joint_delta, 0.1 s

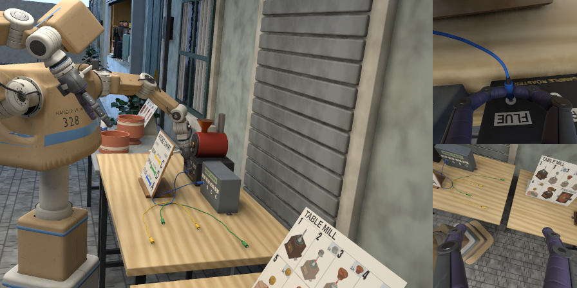R joints 20 125 28 142 -44 36 -134, 289 -259 468, 48 35 -81, 67 -74 7, 126, tips 0 -74 146, 0 74 147. L joints 85 76 -124 72 -40 5 27, 336 644 54, 22 10 -97, -43 90 -1, 7, tips 0 19 130, 0 -4 130. Torso joints 636. Base. Camera 805 -1354 710, -17 96 -23, 98 19 9

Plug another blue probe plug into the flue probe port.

R498501500499501499499500 L497487501476500513498493t500490494i500514490 B500500500
